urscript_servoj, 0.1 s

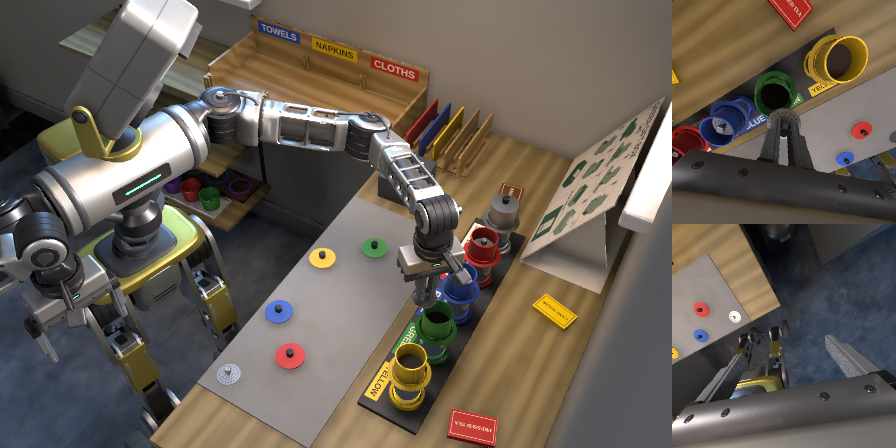R joints 118 64 -83 129 -59 106 -109, 287 -227 349, 0 0 -100, 0 -100 0, 110. L joints 80 43 -70 72 79 -100 -2, 540 303 197, 0 -1 -100, -47 -88 1, 12. Torso joints 461. Base. Camera 994 -350 1209, -50 47 -73, 69 72 -2
servoj([2.0568, 1.1114, -1.4429, 2.2556, -1.0308, 1.8530, -1.9050]) # right
rq_move(0) # right
servoj([1.3892, 0.7565, -1.2189, 1.2554, 1.3817, -1.7426, -0.0271]) # left
rq_move(228) # left
set_torso([0.461])
set_base([0.000, 0.000, 0.0000])

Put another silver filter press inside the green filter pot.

servoj([2.0572, 1.1108, -1.4428, 2.2559, -1.0298, 1.8526, -1.9039]) # right
servoj([1.4185, 0.6786, -1.2256, 1.0843, 1.3478, -1.7286, -0.1190]) # left
rq_move(237) # left
set_base([0.000, 0.000, 0.0001])
